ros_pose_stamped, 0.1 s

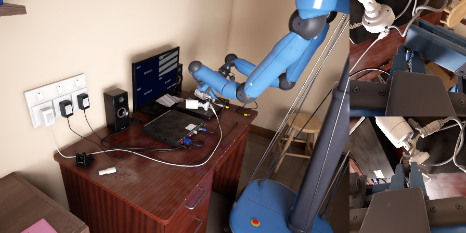R 527 -38 125, 25 54 -80, -19 -79 -59, 12. L 490 -19 125, -32 -51 -80, -21 -78 59, 11. Base. Camera -55 1230 708, 48 -74 -48, -83 -56 3
right_pose: {position: {x: 0.5272, y: -0.0378, z: 0.1255}, orientation: {x: -0.940, y: 0.133, z: -0.092, w: 0.299}}
right_gripper: {position: 0.0119}
left_pose: {position: {x: 0.4897, y: -0.0189, z: 0.1251}, orientation: {x: 0.936, y: -0.150, z: -0.124, w: 0.294}}
left_gripper: {position: 0.0115}
base: {forward: 0.0000, left: 0.0000, turn_left: 0.000}

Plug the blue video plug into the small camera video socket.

right_pose: {position: {x: 0.5247, y: -0.0367, z: 0.1247}, orientation: {x: -0.941, y: 0.131, z: -0.085, w: 0.301}}
right_gripper: {position: 0.0000}
left_pose: {position: {x: 0.4820, y: -0.0176, z: 0.1253}, orientation: {x: 0.936, y: -0.150, z: -0.121, w: 0.295}}
left_gripper: {position: 0.0000}
base: {forward: -0.0001, left: 0.0001, turn_left: 0.000}
